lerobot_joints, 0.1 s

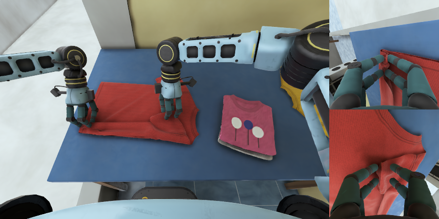R joints 101 14 -112 84 122 -81 -135, 413 -18 29, -34 0 -94, -90 -29 32, 24, tips 18 -20 131, 19 20 131, -19 20 131, -19 -20 131. L joints 106 54 -122 97 -61 97 33, 365 283 30, -57 0 -82, 82 -7 -57, 5, tips 19 13 128, 19 -8 127, -19 -9 127, -19 9 127. Torso joints 591. Base. Head 0 56. Camera 125 1 478, 56 0 -83, 0 -100 0
{"right_j1.pos": 101.2, "right_j2.pos": 13.7, "right_j3.pos": -111.6, "right_j4.pos": 83.6, "right_j5.pos": 121.8, "right_j6.pos": -81.3, "right_j7.pos": -135.0, "right_grip.pos": 22, "right_thumb_x.pos": 18.4, "right_thumb_y.pos": -20.2, "right_thumb_z.pos": 130.9, "right_index_x.pos": 18.6, "right_index_y.pos": 20.3, "right_index_z.pos": 131.3, "right_middle_x.pos": -18.6, "right_middle_y.pos": 20.2, "right_middle_z.pos": 131.3, "right_ring_x.pos": -18.6, "right_ring_y.pos": -20.2, "right_ring_z.pos": 131.0, "left_j1.pos": 105.9, "left_j2.pos": 53.6, "left_j3.pos": -122.2, "left_j4.pos": 97.2, "left_j5.pos": -61.4, "left_j6.pos": 97.5, "left_j7.pos": 33.1, "left_grip.pos": 4, "left_thumb_x.pos": 18.8, "left_thumb_y.pos": 12.9, "left_thumb_z.pos": 128.4, "left_index_x.pos": 18.6, "left_index_y.pos": -8.1, "left_index_z.pos": 127.4, "left_middle_x.pos": -18.6, "left_middle_y.pos": -8.7, "left_middle_z.pos": 127.0, "left_ring_x.pos": -18.6, "left_ring_y.pos": 8.8, "left_ring_z.pos": 127.2, "t1.pos": 590.5, "forward.pos": 0.0, "left.pos": 0.0, "turn_left.pos": 0.0, "pan.pos": 0.0, "tilt.pos": 56.1}

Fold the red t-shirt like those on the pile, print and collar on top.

{"right_j1.pos": 101.5, "right_j2.pos": 13.5, "right_j3.pos": -111.5, "right_j4.pos": 83.3, "right_j5.pos": 121.6, "right_j6.pos": -81.4, "right_j7.pos": -134.9, "right_grip.pos": 22, "right_thumb_x.pos": 18.3, "right_thumb_y.pos": -20.5, "right_thumb_z.pos": 131.5, "right_index_x.pos": 18.6, "right_index_y.pos": 20.2, "right_index_z.pos": 131.4, "right_middle_x.pos": -18.6, "right_middle_y.pos": 20.4, "right_middle_z.pos": 131.5, "right_ring_x.pos": -18.6, "right_ring_y.pos": -20.6, "right_ring_z.pos": 131.2, "left_j1.pos": 106.3, "left_j2.pos": 53.5, "left_j3.pos": -122.1, "left_j4.pos": 97.4, "left_j5.pos": -61.9, "left_j6.pos": 97.4, "left_j7.pos": 33.5, "left_grip.pos": 4, "left_thumb_x.pos": 18.8, "left_thumb_y.pos": 12.7, "left_thumb_z.pos": 129.1, "left_index_x.pos": 18.6, "left_index_y.pos": -9.0, "left_index_z.pos": 128.6, "left_middle_x.pos": -18.6, "left_middle_y.pos": -9.8, "left_middle_z.pos": 128.3, "left_ring_x.pos": -18.6, "left_ring_y.pos": 9.5, "left_ring_z.pos": 128.5, "t1.pos": 590.5, "forward.pos": -0.2, "left.pos": 0.0, "turn_left.pos": 0.0, "pan.pos": 0.0, "tilt.pos": 56.1}
